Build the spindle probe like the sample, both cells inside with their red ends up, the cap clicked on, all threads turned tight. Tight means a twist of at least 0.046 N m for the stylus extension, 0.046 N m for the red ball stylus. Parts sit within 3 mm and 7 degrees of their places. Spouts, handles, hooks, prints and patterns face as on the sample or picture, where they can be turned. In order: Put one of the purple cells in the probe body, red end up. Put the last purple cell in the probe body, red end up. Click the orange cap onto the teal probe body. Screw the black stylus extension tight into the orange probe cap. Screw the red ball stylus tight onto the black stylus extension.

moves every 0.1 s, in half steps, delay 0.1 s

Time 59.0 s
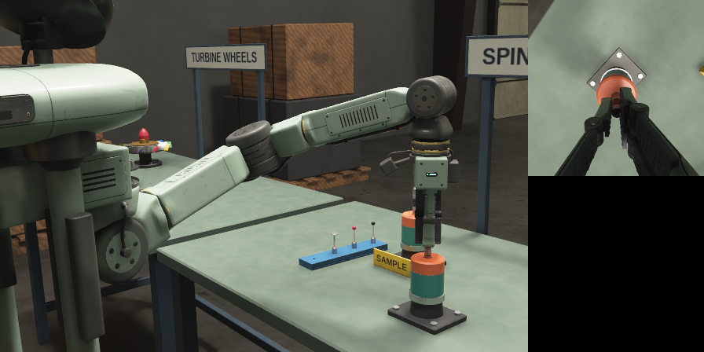C512 R570583511500600500518500598010e494549553

R500498500500448500500
R500498500500414500500
R500500500500396500500
R503500501500392500500
R501500502500394500500
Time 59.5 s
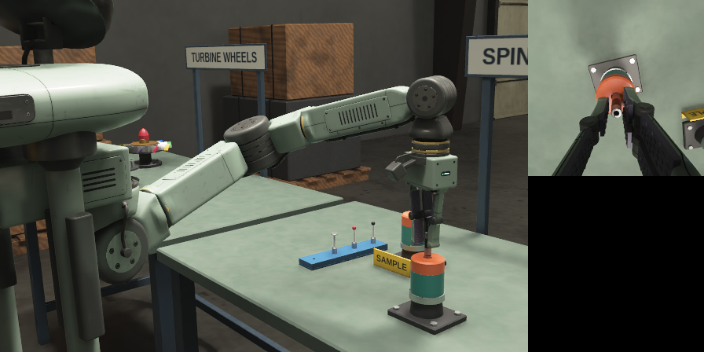C512 R570583512500600500445500584017e493546553

R500500500500394500500
R500500500500394500500
R500498500500392500500
R500500500500392500500
R500500500500394500500
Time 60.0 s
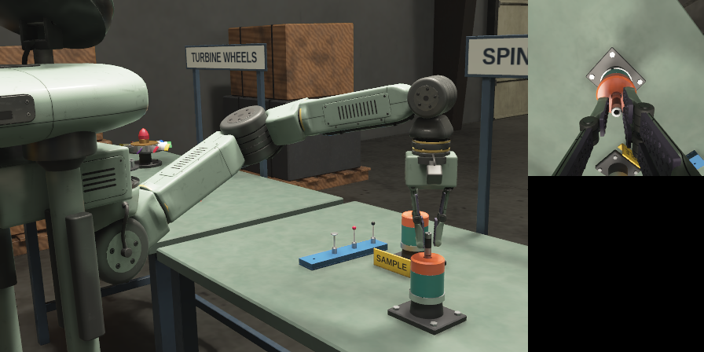C512 R570583512500600500400500499017e491541552

R500500500500396500500
R500500500500394500500e497494499
R500500500500394500500
R500502500500392500500e501504502
R498500501502392499500e502506503
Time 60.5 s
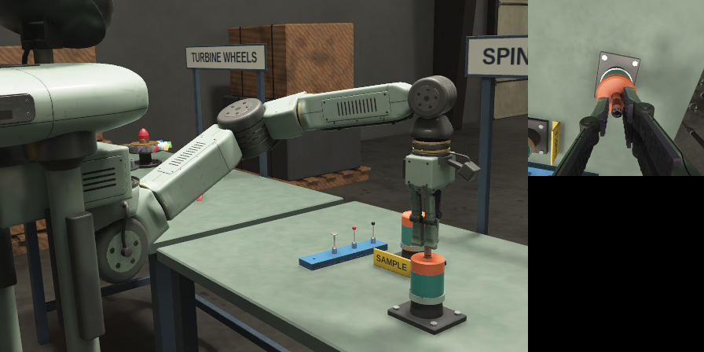C512 R570583512500600500446500416017e490538551

R498500501500392500500
R500498500500394500500e499496498
R500498500500394500500e502502499
R500502500500394500500
R500500500500394500500e501504502
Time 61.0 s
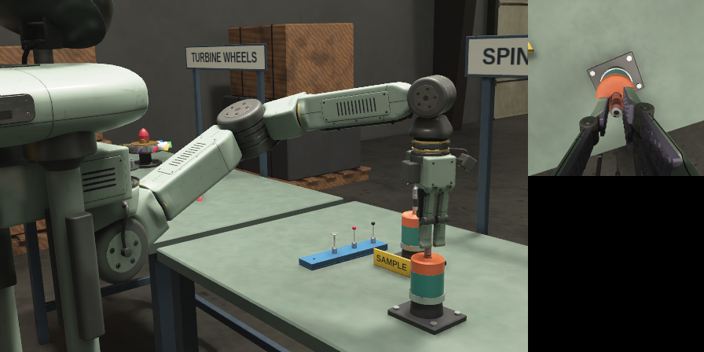C512 R570583512500600500541500409017e490538551

R499500498500394500500
R500502500500392500500e500498500
R500500500502392499500e503504501
R499500498500394500500
R499500498500396500500e502502499
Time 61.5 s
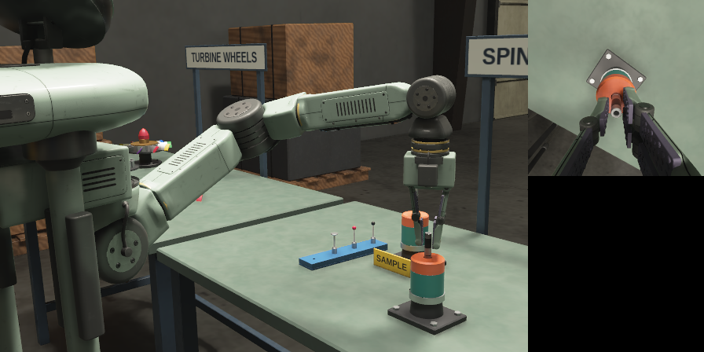C512 R570584512500600500599500485017e490538551

R500498500500400500483e503506501
R500500500500430500500
R500500500500470500500
R500500500500500500500
R500500500500524500500
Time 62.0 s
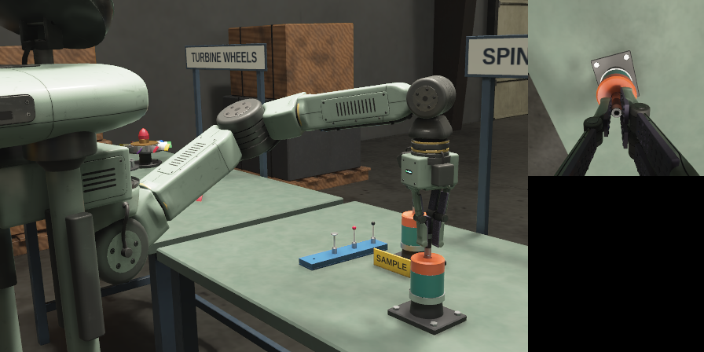C512 R570583512500600500594500534010e490539551

R500502500500560500500
R501502502500590500500
R501502502500604500500
R501502502500606500500
R501502502500606500500
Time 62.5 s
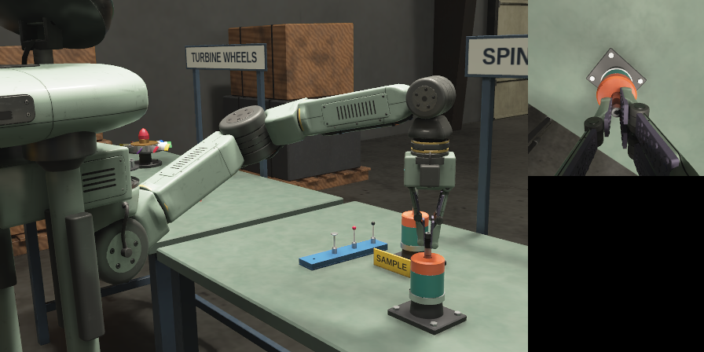C512 R570583512500600500591500458009e492543552

R501502502500608500500
R501502502500606500500
R502502499500604500500
R502502499501606502500e512524500
R502502499501608502500
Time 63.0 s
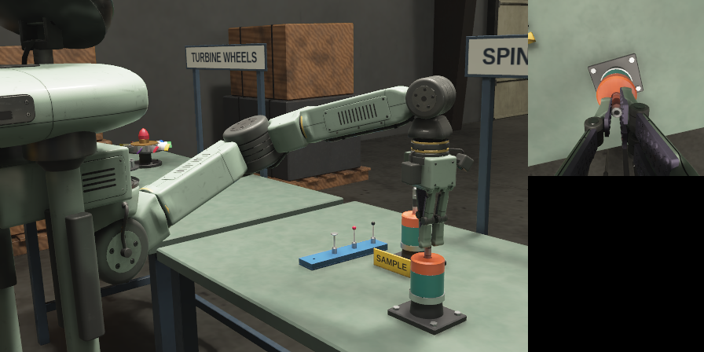C512 R570583512500600500513500401009e494548553

R500502500498606501500e503504501
R500502500498604501500e497490499
R500502500500606500500
R500502500500606500500
R502502499500608500500e502500499
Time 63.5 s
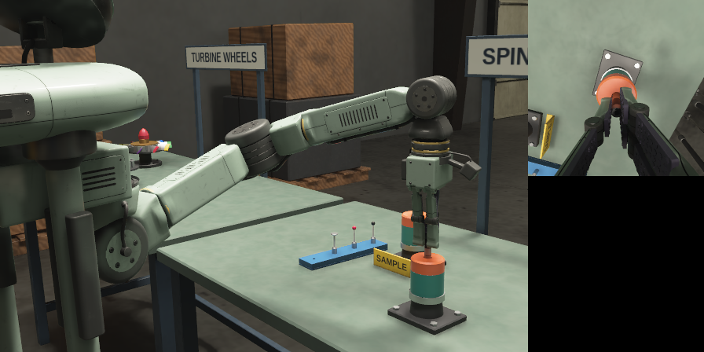C512 R570584512500600500424500434009e494549553

R500502500500608500500e499492498
R500502500500604500500
R500502500501606502500
R500502500501606502500e501498497
R500502500500606500500e497490499
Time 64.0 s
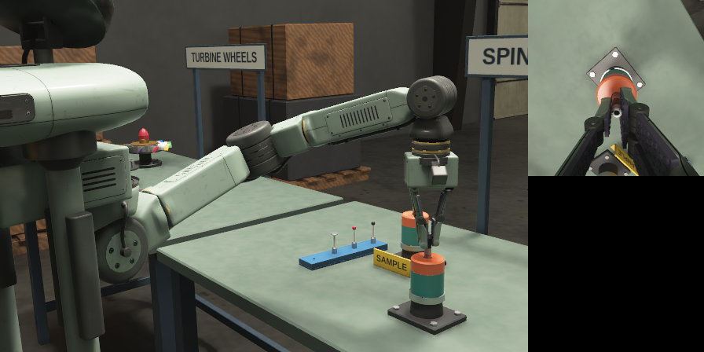C512 R570584512500600500404500528009e494549553

R500502500500606500500
R500502500501608502500
R500502500501608502500e503504498
R500502500500608500500e496492500
R500502500500610500500
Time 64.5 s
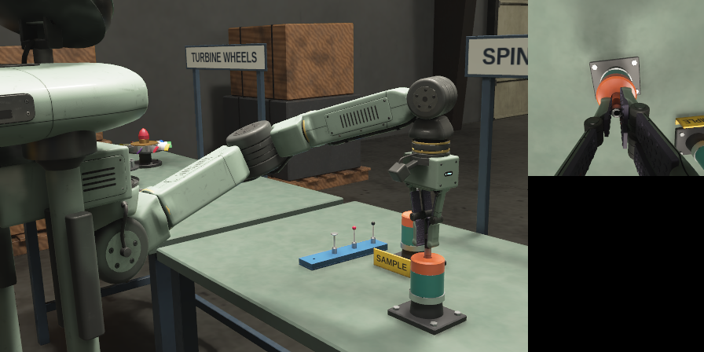C512 R570584511500600500470500596009e494548553

R500502500500602500500
R500502500500564500500
hold
hold
hold
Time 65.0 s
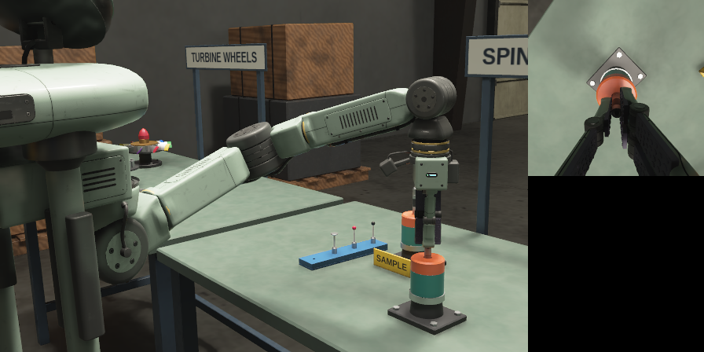C512 R570584511500600500519500598009e494550553

R500500500500494500510
R500500500500482500508
R501498502500448500500
R501498502500412500500
R500498500500396500500
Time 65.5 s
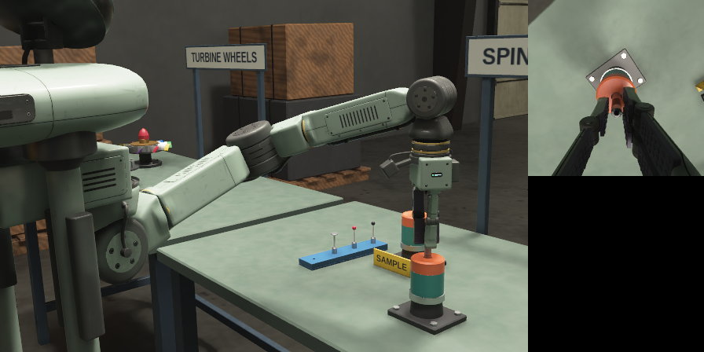C512 R570584512500600500482500598017e494548553

R500500500500396500500
R500500500500392500500
R500500500500400500483
R500500500500432500500
R501500502500470500500
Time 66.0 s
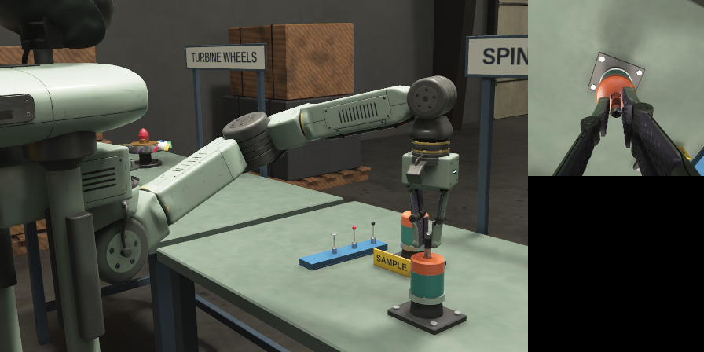C512 R570584511500600500413500549010e493544552

R500500500500500500500
R500500500500524500500
R500500500500560500500
R500500500500590500500
R500500500500606500500
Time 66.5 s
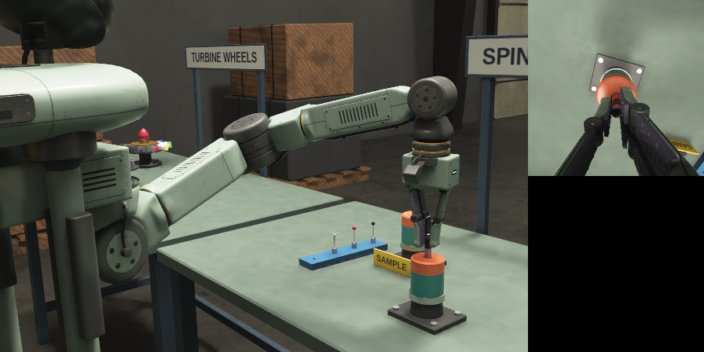C512 R570584511500600500437500578010e493546553

R500502500500606500500
R500500500500610500500
R500500500500600500500
R500500500500564500500
hold
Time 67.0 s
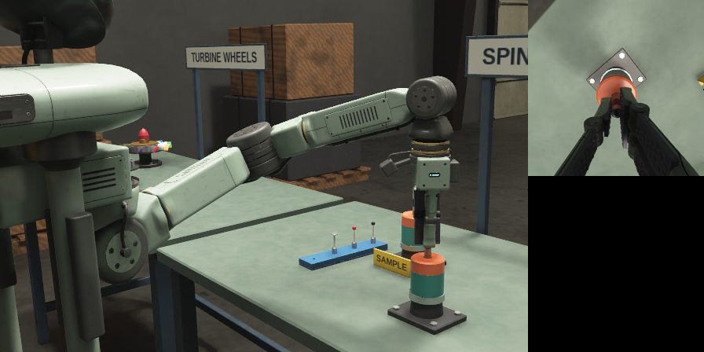C512 R570584511500600500517500599009e495550553

hold
hold
R500500500500494500510
R501500502500482500508
R501498502500448500500
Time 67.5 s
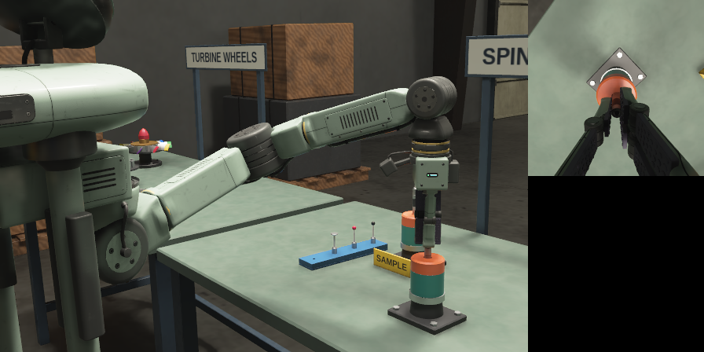C512 R570584511500600500514500599013e495550553

R500500500500414500500
R500500500500398500500
R500500500500392500500e492478498
R500500500500394500500
R500498500500400500483
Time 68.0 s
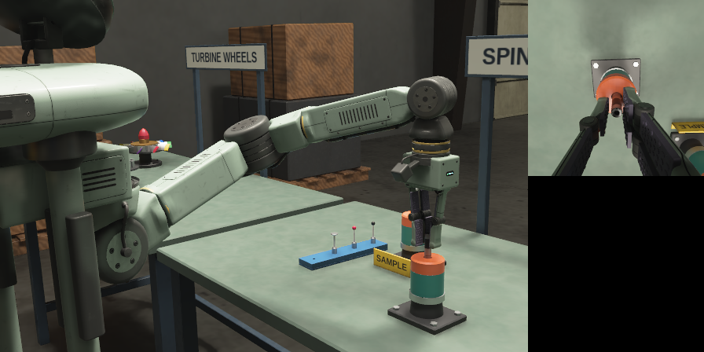C512 R570584512500600500430500571017e493545553

R500500500500432500500
R500500500500470500500
R500500500500500500500
R500502500500524500500
R500502500500560500500
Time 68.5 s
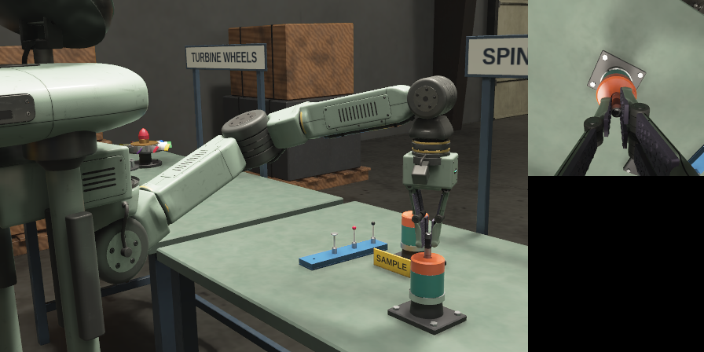C512 R570584512500600500415500553009e492544552

R500502500500592500500
R500502500500606500500
R500502500500606500500
R500502500500606500500
R500502500500598500500
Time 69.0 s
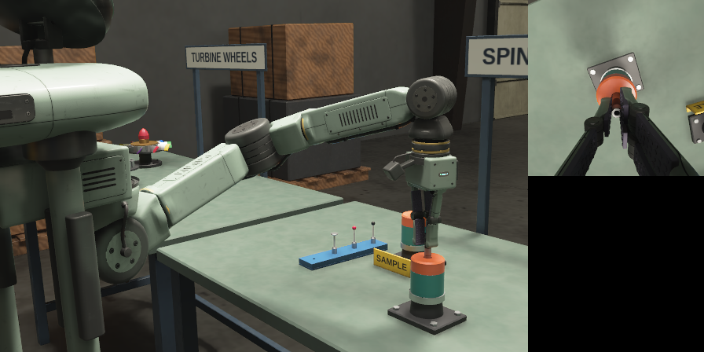C512 R570584511500600500491500600009e494549553

R500502500500564500500
hold
hold
hold
R501500502500494500510
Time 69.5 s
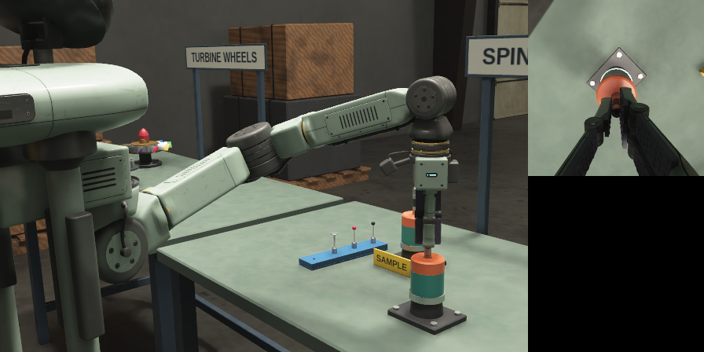C512 R570584511500600500519500598009e494550553

R501500502500482500508
R501500502500448500500
R500498500500414500500
R500498500500396500500
R500498500500394500500
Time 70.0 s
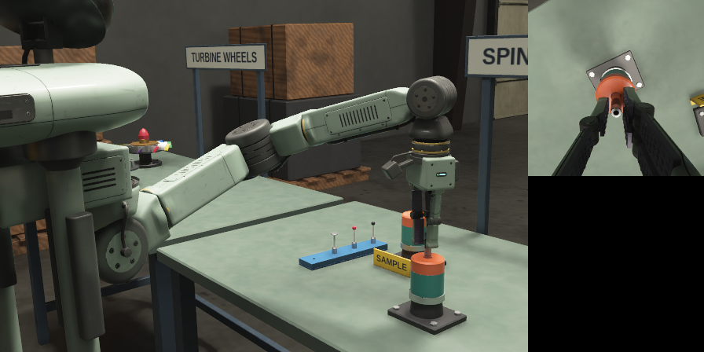C512 R570583512500600500463500593017e494547553

R500500500500394500500
R500500500500400500483
R500500500500432500500
R500500500500470500500
R500500500500500500500
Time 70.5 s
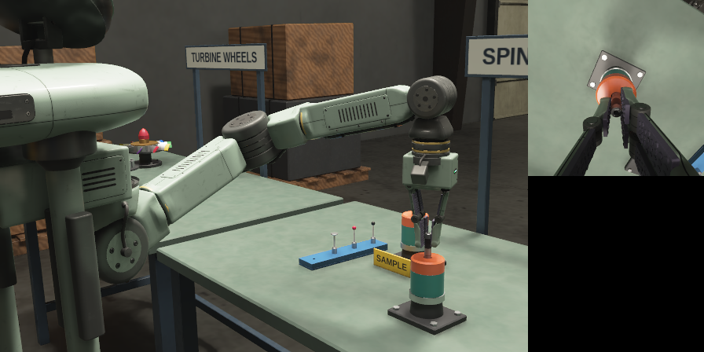C512 R570584512500600500411500546010e493544552

R500500500500526500500
R500502500500560500500
R500502500500590500500
R500502500500604500500
R500502500500608500500
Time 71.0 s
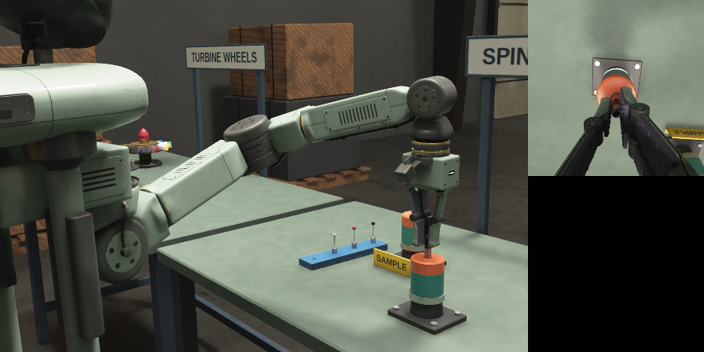C512 R570584511500600500453500588009e494547553

R500502500500608500500
R500502500500600500500
R500502500500564500500
hold
hold
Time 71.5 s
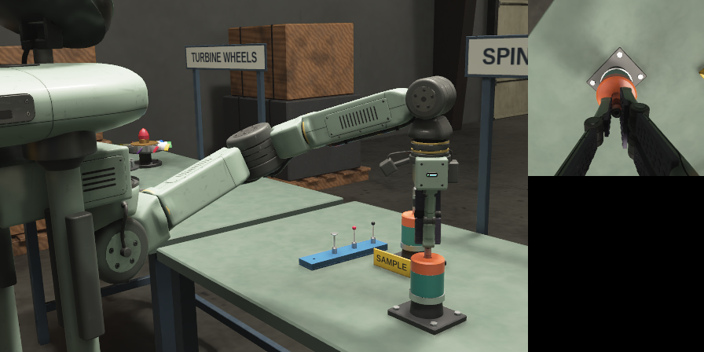C512 R570584511500600500519500598009e495550553

hold
R501500502500494500510
R501500502501482502508
R500500500500450500500
R499498498500416500500
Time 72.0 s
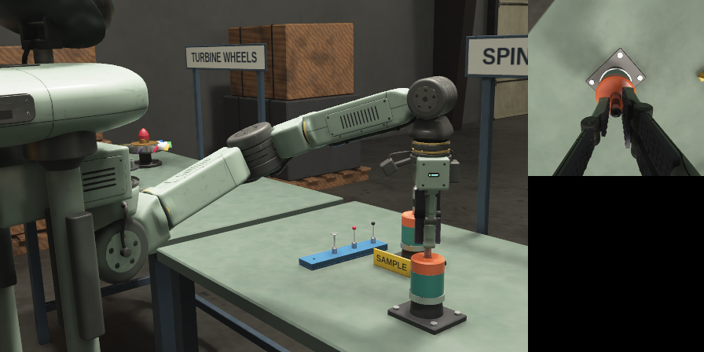C512 R570584511500600500502500600017e494549553

R500498500500398500500
R501498502500396500500
R501500502500398500500
R501500502500396500500
R500500500500398500500
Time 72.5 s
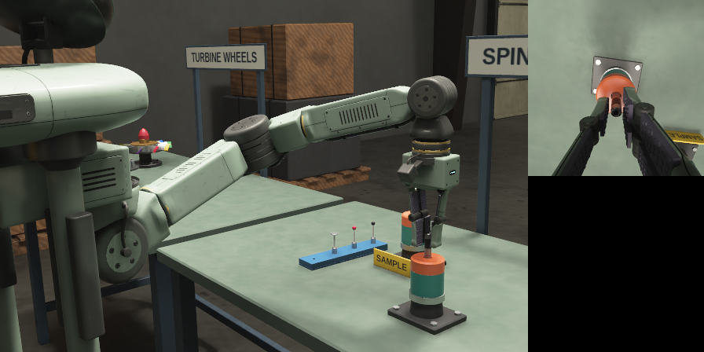C512 R570583512500600500419500559017e493545552

R500500500502398499500e491476496
R500500500502398499500
R500500500500398500500
R500500500500398500500
R500500500500398500500
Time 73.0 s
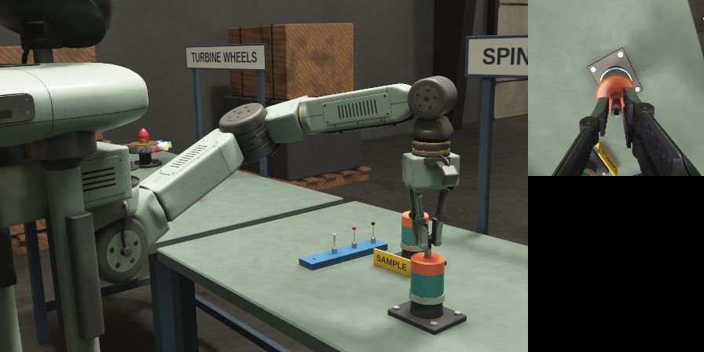C512 R570584512500600501405500469017e491539551

R500500500500396500500e497496499
R498500501500396500500
R500500500500398500500e496496500
R500498500502398499500e499506503
R500500500502398499500
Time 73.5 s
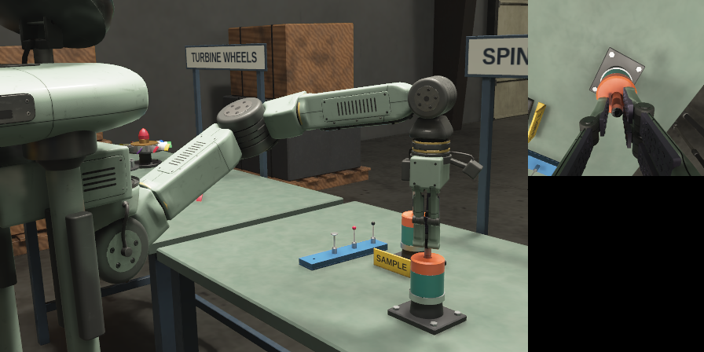C512 R570583512500600500472500404017e490539551

R500502500500398500500e499504503
R500500500500398500500e499504503
R500500500500402500483
R500500500500434500500
R499500498500470500500
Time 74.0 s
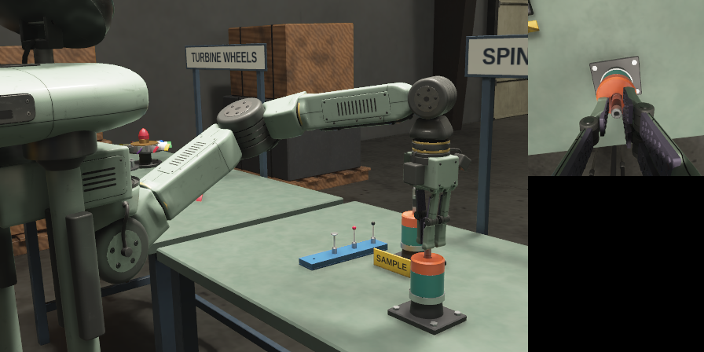C512 R570584512499600500554500416013e490537551

R500500500500502500500
R500500500500526500500
R500500500500558500500
R500500500500588500500
R500502500500602500500
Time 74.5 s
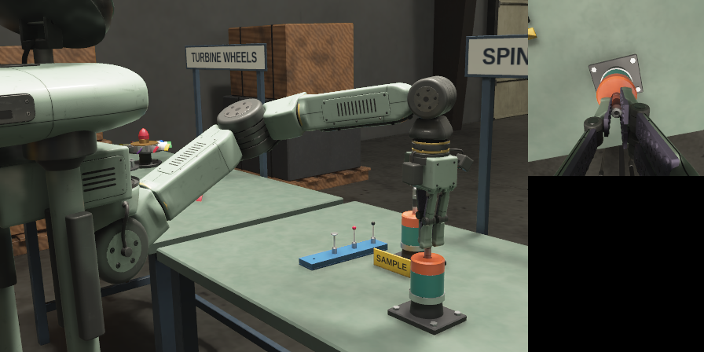C512 R570584512500600500519501402009e491540551

R500502500500602500500
R500502500498604501500
R500502500498604501500
R500502500500604500500
R500500500500604500500
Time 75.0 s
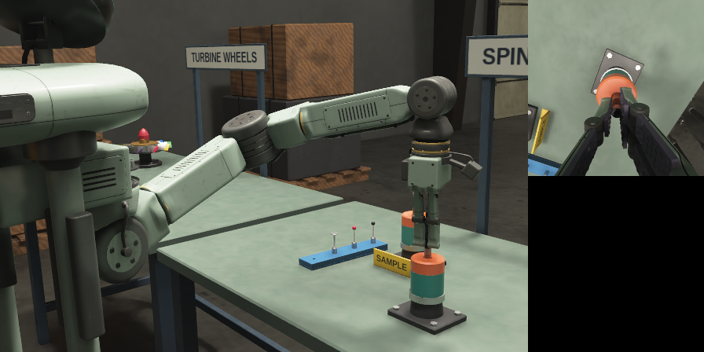C512 R570584512500600500431500428009e493545553

R500500500500604500500
R500500500500604500500
R500500500500606500500
R500500500501606502500
R500502500500604500500e500498500
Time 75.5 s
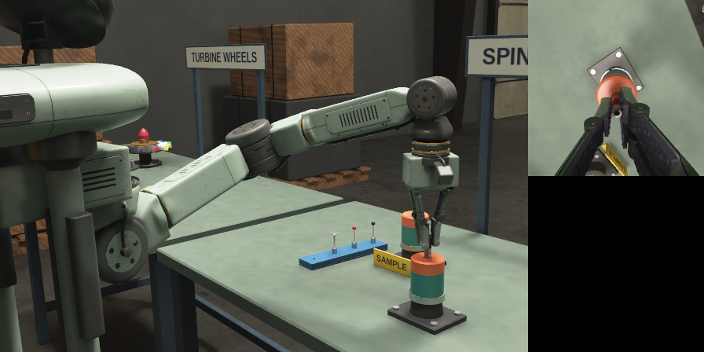C512 R570584512500600500400500506009e494548553

R500502500498604501500
R500500500501606502500
R500500500501606502500
R500500500500604500500e496492500
R500500500498604501500
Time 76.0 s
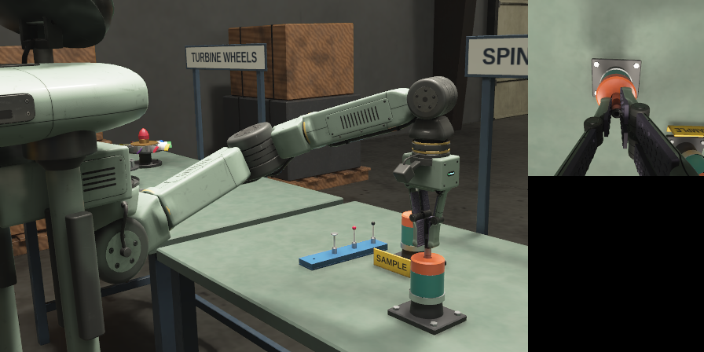C512 R570584511500600500456500590009e494549553

R500500500500606500500
R500500500500598500500
R500500500500564500500
hold
hold
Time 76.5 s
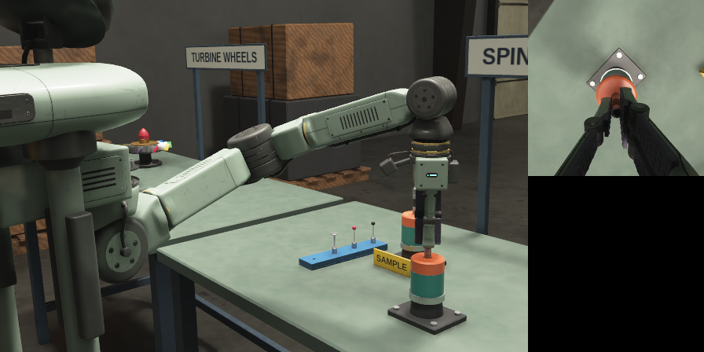C512 R570584511500600500521500598009e495551553

hold
R501500502500504500500
R501500502500508500500
R501500502500508500500
R501500502500506500500
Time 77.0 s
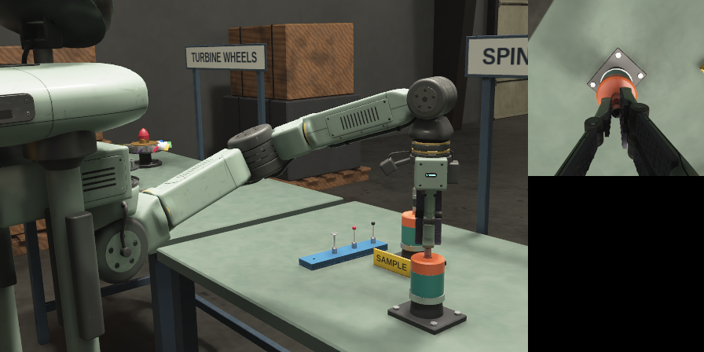C512 R570584511500600500524500597009e495551553

R501500502500506500500
hold
hold
R501500502502502499515
hold
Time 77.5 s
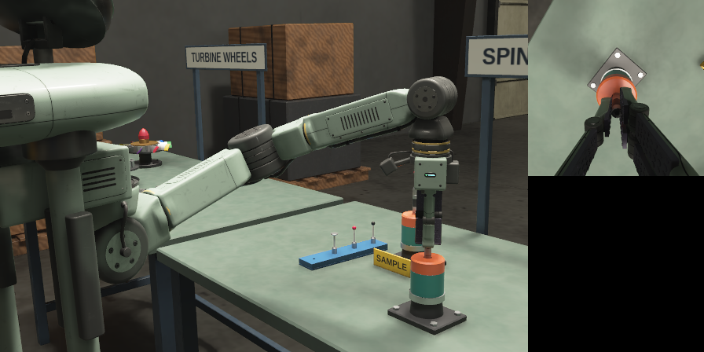C512 R570584511500600500527500596010e495551553

hold
hold
hold
hold
R499496498
R499476498
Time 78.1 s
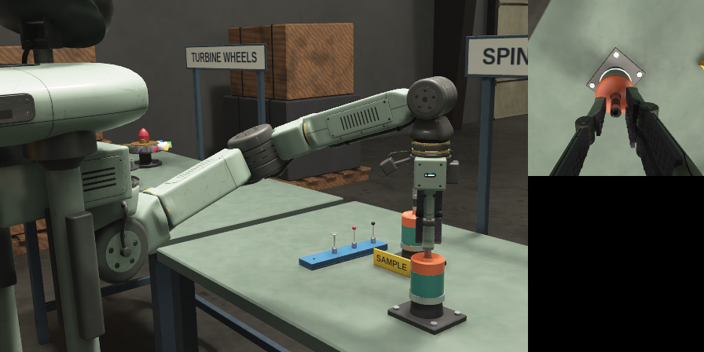C512 R570584512500600501527499596024e495551553

R499454503500496500504
R495452522500470500500
R491462543500442500500
R486480562500428500500
R485492575500420500500
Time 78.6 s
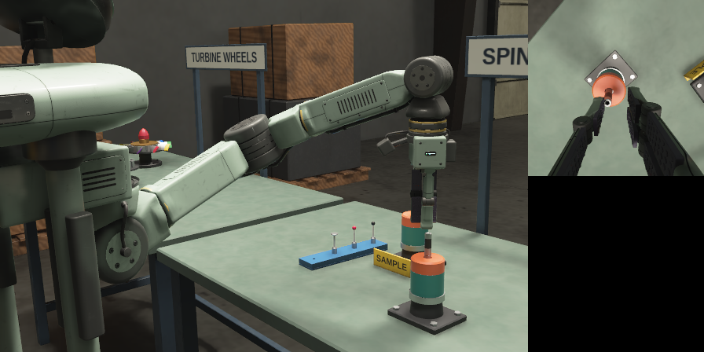C512 R569574518500600501499499600028e491545554

R483500580500414500500e459488532
R483506580500414500500e458488530
R484508578500416500500
R484510578500416500500
R482512579500416500500
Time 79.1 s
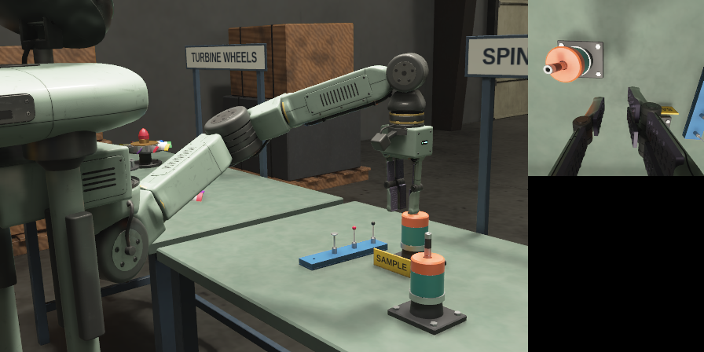C512 R564575539500600500428500570028e481542562

R482514579500416500500
R484514578502414499500
R486516577502416499500
R484518578500416500500
R484520578500416500500
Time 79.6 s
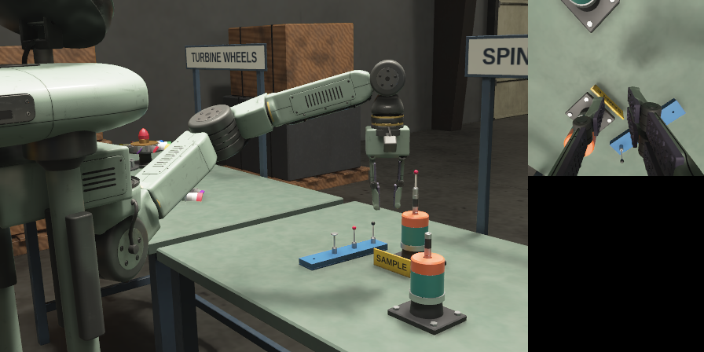C512 R560579560500600500400500498028e472542568

R483520576500416500500
R485520575500416500500
R485522575502416499500
R484526573503418501500
R484528573500418500500
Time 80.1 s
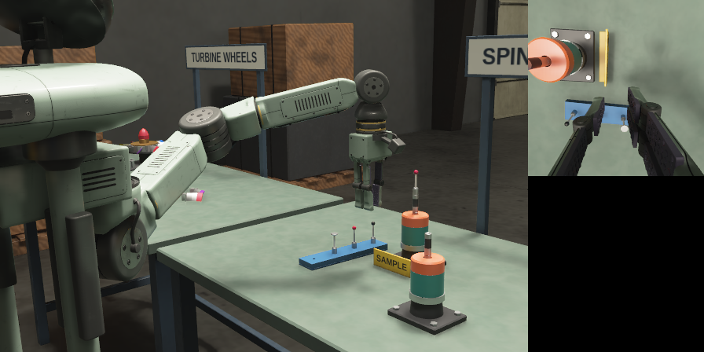C512 R555584581500600500432500427028e468544571

R485530572500416500500
R486534569502416499500
R489536558502424499500
R491536543500438500500
R494530525500456500500
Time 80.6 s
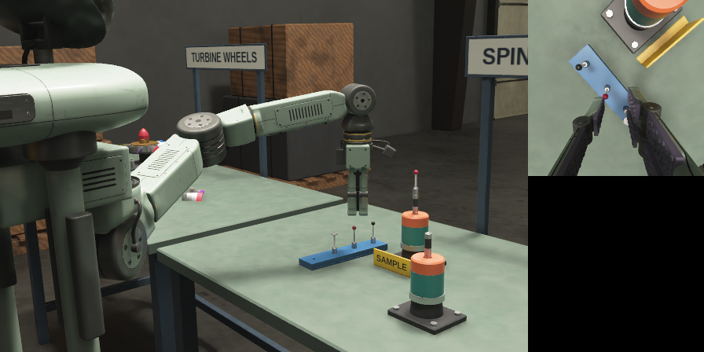C512 R551593599500600500500500400028e466548573

R497518511502478499500
R499504503503494501500
R500500500
R500500500500500500500
R500504500500500500494
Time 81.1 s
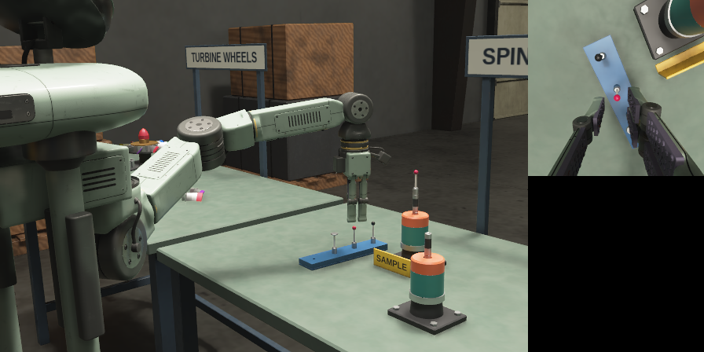C512 R551597601500600500514500401028e466548573

R500522500
R501542497
R500556500
R500556500
R502552499
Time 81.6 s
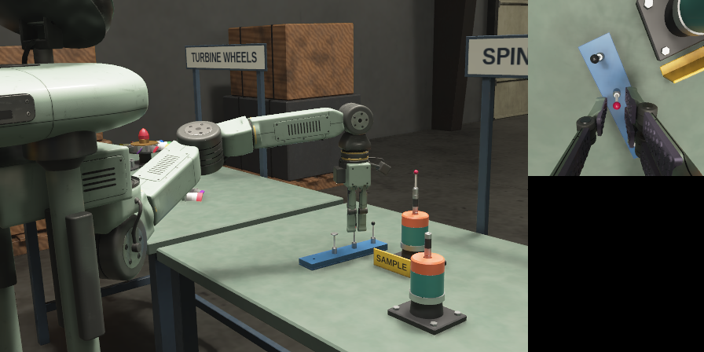C512 R551606601499600500514500401022e465553576

R499544498
R500528500
hold
hold
R500500500499500498478
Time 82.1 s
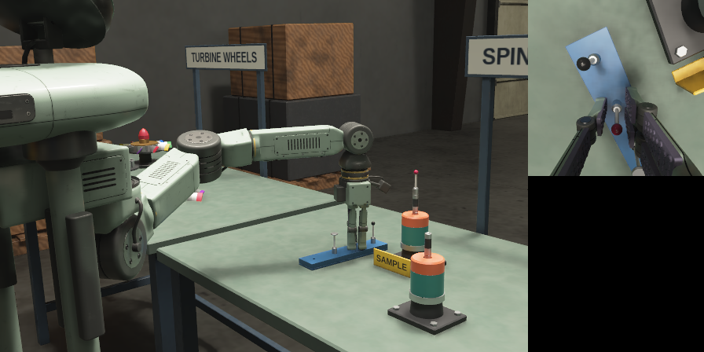C512 R551614601500600500514501401022e464556576

R500500500
hold
hold
hold
hold
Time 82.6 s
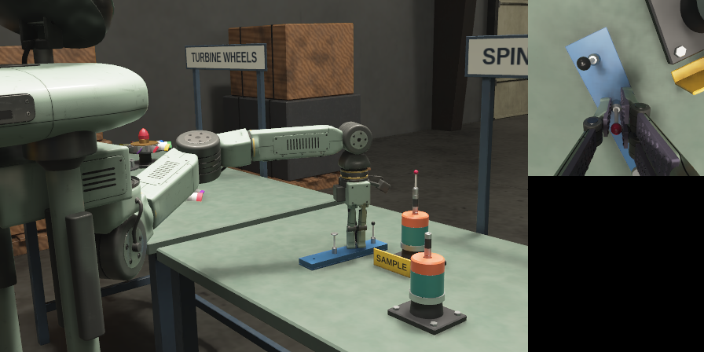C512 R551614601500600500514500401010e464556577

hold
hold
hold
hold
R500482500
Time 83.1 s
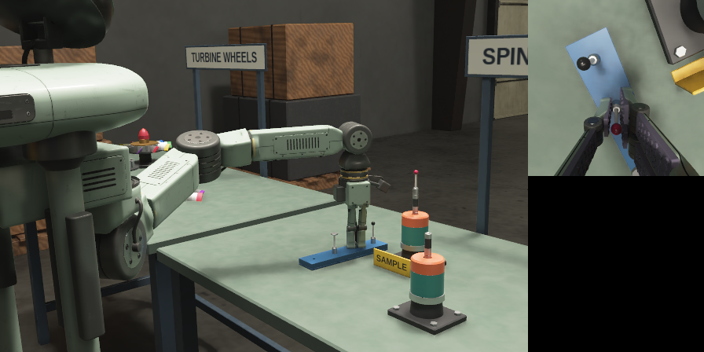C512 R551614601500600500514500401010e464556577

R500464496500496500500
R496446474501480502500
R492438449501462502500
R491436424500448500500
R490438406498440501500
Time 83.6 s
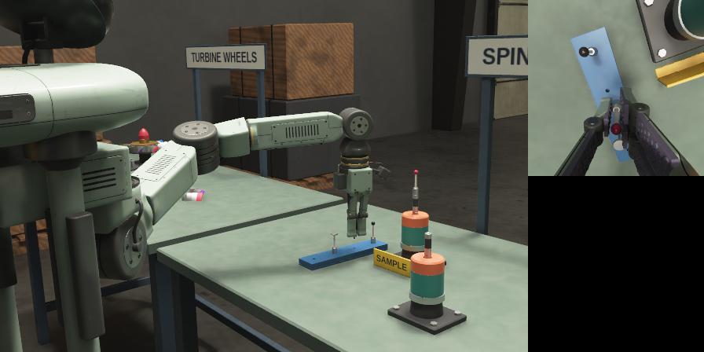C512 R550602593500600501533501406010e461547575

R491438393498436501500e487462489
R495444391498438501500e495472489
R504446387498436501500e509482488
R510448389498436501500e522482482
R519452388498436501500e534488479
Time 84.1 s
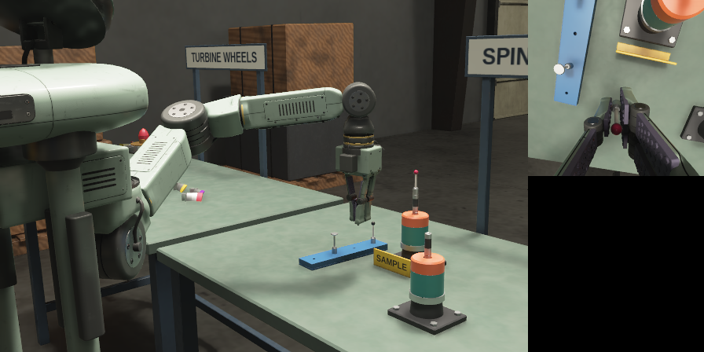C512 R549586565500600501580500440010e461539571

R523454388500436500500e544486473
R530458391500438500500e556492468
R537460391499438498500e561484458
R545464393498436501500e567482448
R552468396500438500500e571492443
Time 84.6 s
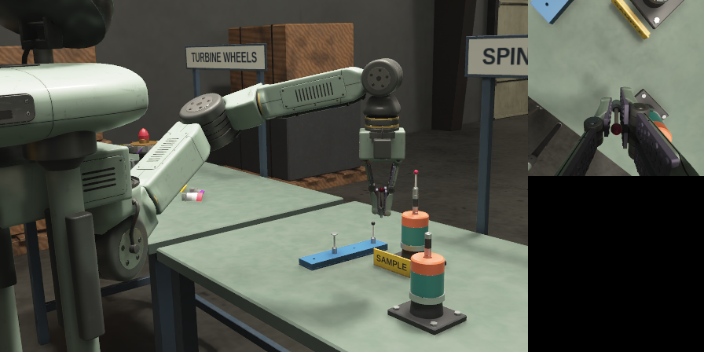C512 R557574535500600501600500495010e476534561

R555480399500440500500e572496438
R553494410499444498500
R537512438499458498500
R519526470499476498500
R508522493499490498500
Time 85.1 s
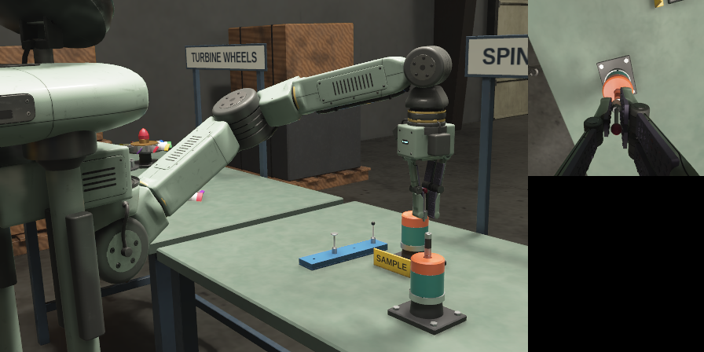C512 R569572512499600500591500541010e490534548

hold
hold
hold
R500502500
R500506500
R500508500
